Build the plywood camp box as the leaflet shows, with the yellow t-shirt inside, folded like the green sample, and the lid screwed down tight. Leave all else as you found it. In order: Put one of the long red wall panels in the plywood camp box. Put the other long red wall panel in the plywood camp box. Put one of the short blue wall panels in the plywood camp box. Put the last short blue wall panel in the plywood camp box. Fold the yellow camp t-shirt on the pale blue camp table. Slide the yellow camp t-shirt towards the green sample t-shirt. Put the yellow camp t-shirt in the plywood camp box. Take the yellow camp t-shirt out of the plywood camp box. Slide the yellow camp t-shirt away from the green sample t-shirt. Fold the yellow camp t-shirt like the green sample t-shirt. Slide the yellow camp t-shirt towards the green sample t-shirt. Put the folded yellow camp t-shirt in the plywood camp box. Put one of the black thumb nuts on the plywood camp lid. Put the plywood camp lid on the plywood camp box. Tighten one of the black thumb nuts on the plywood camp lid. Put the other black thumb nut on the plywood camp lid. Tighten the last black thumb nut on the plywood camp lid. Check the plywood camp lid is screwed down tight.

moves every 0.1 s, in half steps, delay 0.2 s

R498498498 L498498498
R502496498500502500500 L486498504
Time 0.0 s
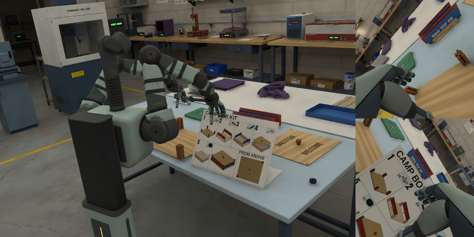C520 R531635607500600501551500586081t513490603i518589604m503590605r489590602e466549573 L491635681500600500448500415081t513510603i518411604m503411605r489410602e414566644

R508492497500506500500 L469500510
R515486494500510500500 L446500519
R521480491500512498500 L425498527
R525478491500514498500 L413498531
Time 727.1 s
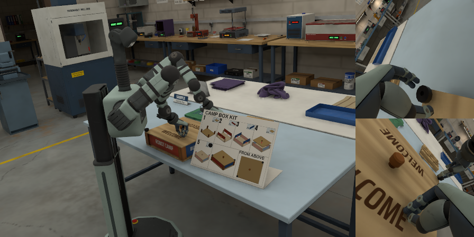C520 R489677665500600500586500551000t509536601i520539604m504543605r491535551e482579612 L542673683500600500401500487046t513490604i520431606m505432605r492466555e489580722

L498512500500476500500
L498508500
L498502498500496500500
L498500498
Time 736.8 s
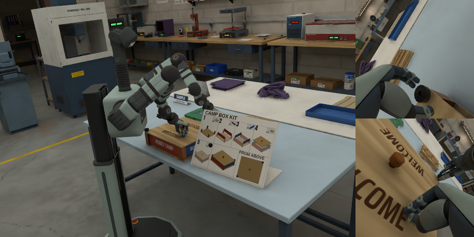C520 R489677665500600500586500551000t509535601i519539604m504543604r491535551e482579612 L542675683501600500409501458046t513490604i520432605m506431605r492466555e492580711

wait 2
L500500498
L500502498
L500502498
hold
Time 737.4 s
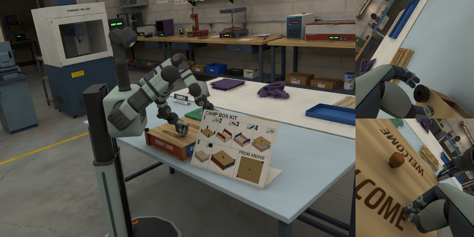C520 R489677665500600500586500551000t509535601i519539604m504543605r491535551e482579612 L542675683501600500410501457046t513490604i520432605m506431605r492466555e492581710

hold
Lt500499500i500501500m500501500
L498500496t500495500i500504500m500504500
Lt500494500i500505500m500505500
Li500505500m500505500
Lt500496500i500505500m500505500
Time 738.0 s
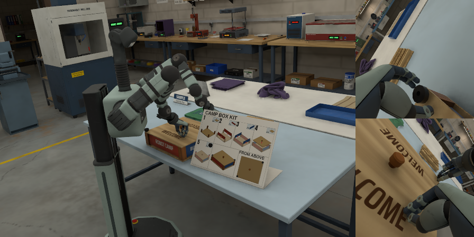C520 R489677665500600500586500551000t509535601i519539604m504543605r491535551e482579612 L542675683501600500410500457044t513489604i520433605m506432605r492466555e492581710

Lt500497500i500505500m500505500
Lt500497500i500504500m500505500
Lt500496500i500504500m500505500
Li500504500m500505500
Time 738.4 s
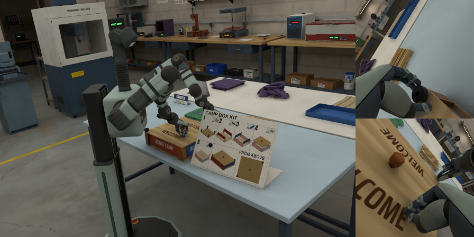C520 R489677665500600500586500551000t509535601i519539604m504543605r491535551e482579612 L542676683501600500410501457032t513484604i520439605m506439605r492466555e492581710

Rt500501500 Lt500496500i500504500m500505500
Lt499499500i500505500m499500500
Lt500492498i499503499m499504498r500500499
Rm500501501 Lt501483495i498507497m499509496r500500498
Lt502479494i498509497m500511496
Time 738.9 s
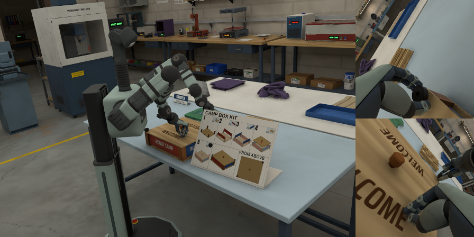C520 R489677665500600500586500551000t509535601i519539604m504543604r491535551e482579612 L542676683501600500410501457025t513481604i520444606m505443606r492466555e492581710

L498498500500506500500t501484496i499507498m500509497r500500498
L498498500500538500500i499508498r500500498e494502547
L498498500500572500500r500500498
L498498500500590500500r500500498
L498500498500594500500t500482495i499509498m500510497r500500498
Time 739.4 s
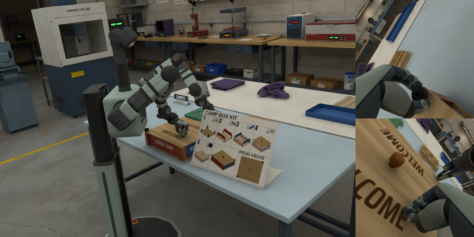C520 R488677665500600500586500551000t509535601i519539604m504543605r491535551e482579612 L542676683500600500405500468022t514479604i520444605m505444605r492466553e492581714

L498498498500596500500t500480494i499510497m500511496r500500498
L498498498500594500500t500478492i499511496m500512495r500500498
L500500496500594500500t500477492r500500498e490532550
L498498496500596500500i498511497r500499498
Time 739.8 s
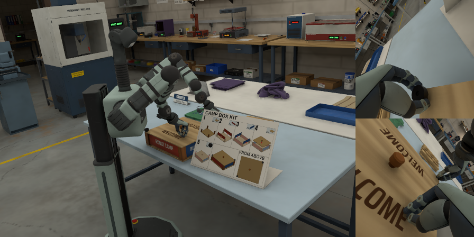C520 R489677665500600500586500551000t509535602i519539604m504543604r491535551e482579612 L542675683500600500406500534021t514478604i520444605m505444605r492466550e486583735

L498498498500594500500m499512495
L498498498500594500500
L498498496500594500500
L498498496500594500500r500499499
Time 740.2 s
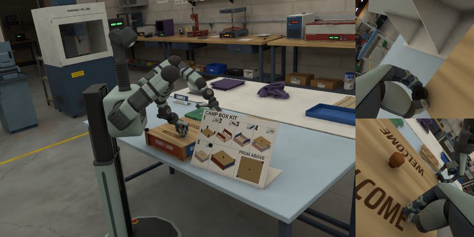C520 R489677665500600500586500551000t509535602i519539604m504543604r491535551e482579612 L542676683500600500450500587021t513479604i520445605m506445605r492465548e485588741

L498498498500594500500
L498498496500592500500
L498498496500594500500
L498498496500594500500
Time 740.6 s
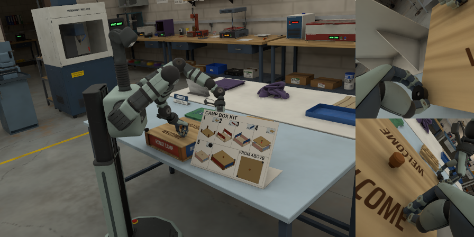C520 R489677665500600500586500551000t509535602i519539604m504543604r491535551e482579612 L542676683500600500518500598021t513478604i520445605m505445605r492464547e492591731

L498498496502592500500
L498498496502592500500
L496496497500592500500
L496496497500594500500
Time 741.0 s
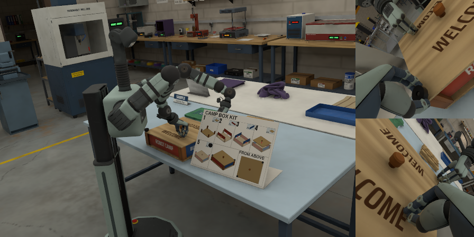C520 R489677665500600500586500551000t509535602i519539604m504543604r491535551e482579612 L542676683500600500577500564021t514478604i520445605m505445605r492464547e499597714

L496498497502594500500
L496496497502586500500e496510432
L496496497502554500500
L496496497500520500500
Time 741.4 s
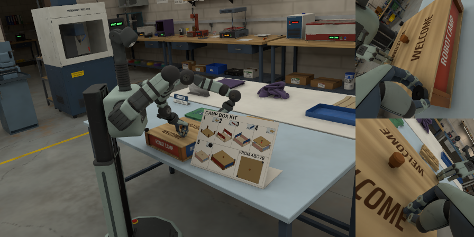C520 R489677665500600500586500551000t509535602i519539604m504542604r491535551e482579612 L542676683500600499600500499021t514478604i520445605m505445605r492464547e501603699

Lt498477491
Rt500501499
Lt498482495i499508498m500509497
Lt500494499i500503499m500503499
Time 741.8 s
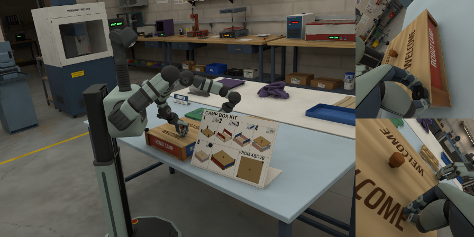C520 R489677665500600500586500551000t509535602i519539604m504542604r491535551e482579612 L542676683500600499597500475021t514478604i520445605m505445605r492464547e500603693

Lt501500500i500499500m500500499
Lt501500500m500499500
Lt500500499i499499500
Lt500501500m500499500
Lt500502500i500497500m500497500
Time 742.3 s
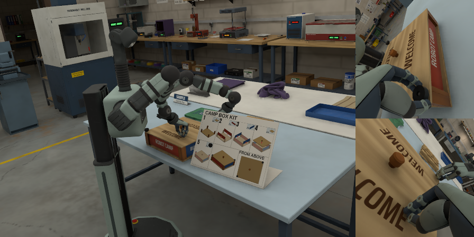C520 R489677665500600500586500551000t509535601i519539604m504543604r491535551e482579612 L542675682500600500597500475025t515481605i520443605m506443605r492464547e500603693

Lt499506500i500493500m500494500r500501502
Lt499508500i500489500m500491500r500501504
Rt499501500 L498500500t498507500m500491500r500500505
Li500495500r500501505
Li500499500r500501504
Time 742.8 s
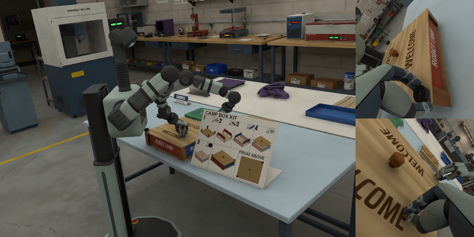C520 R489677665500600500586500551000t509535601i519539604m504543604r491535551e482579612 L542675682500600500597500475037t514486604i520436606m506437605r492465549e500603693

Lr500501503
Lr500500502
L496496498
L496488498
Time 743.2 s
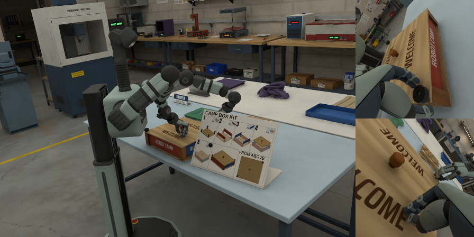C520 R489677665500600500586500551000t509535601i519539604m504543604r491535551e482579612 L542676682500600500597500475046t513490604i520431606m506431605r492466554e500603693

L498482500500498498500
L498484502500484498500
L500488502500466500500
L500494500500436500500
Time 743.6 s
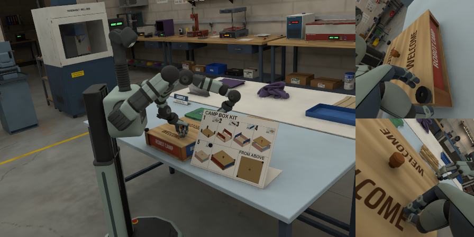C520 R489677665500600500586500551000t509535601i519539604m504543605r491535551e482579612 L542673682501600500597499477046t513490604i520432606m506431605r492466555e500601693

L498498500500410500500
L496498500500400500500
L496498500500398500500
L498498498500398500500
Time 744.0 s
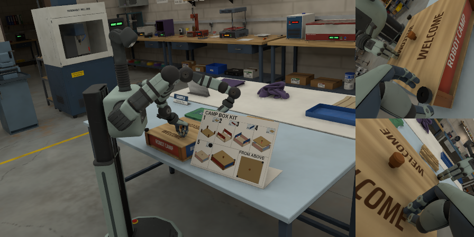C520 R489677665500600500586500551000t509535601i519539604m504543604r491535551e482579612 L542672683500600500595500530046t513490604i520432606m506431605r492466555e500600703

L498498498500398500500
L498498498500396500500
L498498498500396500500
L498498498500398498500e457486582
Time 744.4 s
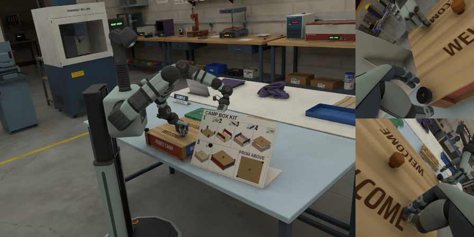C520 R489677665500600500586500551000t509535601i519539604m504543604r491535551e482579612 L542672683500600500547500588046t513490604i520432606m506431605r492466555e496593721

L498498498500398498500
L498498498500398500500
Rt500502499 L500500498500396500500
L500500498502396498500
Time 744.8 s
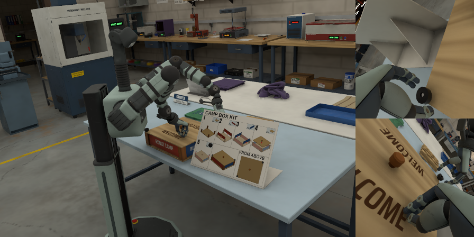C520 R489677665500600500586500551000t509535601i519539604m504543604r491535551e482579612 L542672683500600500472500596046t513490604i520432606m506431605r492466555e487588739

Rm500500501 L500498498502396498500e502482482
L500498498500398500500
L500498498500398500500
L502498496500400498500
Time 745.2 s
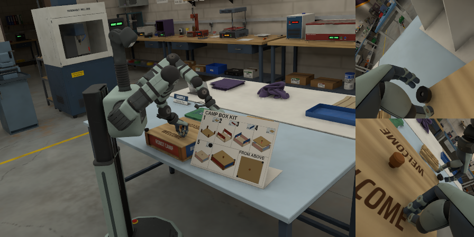C520 R489677665500600500586500551000t509535601i519539604m504543605r491535551e482579612 L542672683500600500413500550046t513490604i520432606m506431605r492466555e483585741

L500498496502402498500
L500500498502420498500
L500504498500444498500
L498512500500466500500
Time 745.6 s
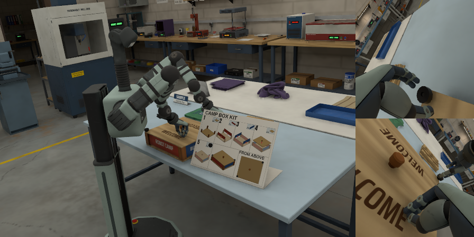C520 R489677665500600500586500551000t509535601i519539604m504542605r491535551e482579612 L542672683500600500402501480046t513490604i520432606m506431605r492466555e489579722

L498516500500478500500
L498512498500486500500
L498504498
hold
